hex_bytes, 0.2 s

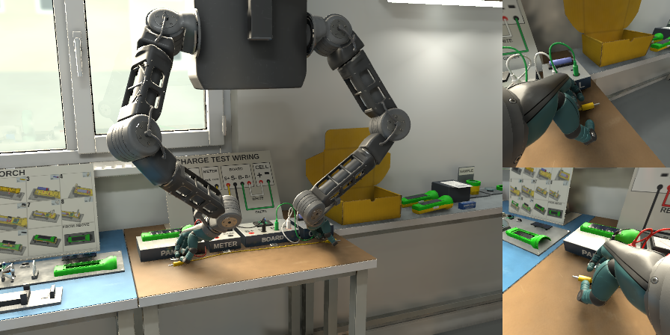R -223 528 1279, -46 85 -25, -48 0 88, 12, tips 17 28 106, 17 66 108, 6 43 74, -10 40 66. L 259 533 1438, 51 85 10, 18 1 -98, 29, tips 16 -16 110, 16 -76 110, 6 -44 74, -10 -40 66. Base. Camera 543, 0 19 98, 100 2 0

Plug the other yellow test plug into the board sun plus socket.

7E78158428088047EADFC8008008008008008008008008008008008007FE7B17FC800800800C958037EC80180281A801800800800800800800800800800
